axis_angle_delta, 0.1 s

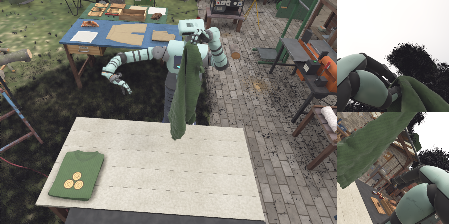R 539 -343 391, 33 51 -79, 42 67 61, 81, tips 13 -11 103, 18 88 105, 3 89 106. L 616 65 862, 87 -35 -34, -31 13 -94, 0, tips 15 -38 101, 18 -51 106, 2 -49 104. Base. Camera 1564 105 1372, -68 -10 -73, -19 98 4

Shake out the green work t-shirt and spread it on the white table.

right position: -0.2 -0.3 0.0; rotation: 0.91 -0.40 0.09 0.1; thumb: 0.0 0.1 0.1; index: 0.0 0.1 0.0; middle: 0.0 0.0 0.0
left position: -0.5 -1.1 2.9; rotation: 0.27 -0.73 0.63 0.3; thumb: 0.4 -3.0 -2.0; index: -0.3 2.8 -1.5; middle: 0.2 1.1 -0.6
base: 0.0 0.0 0.0
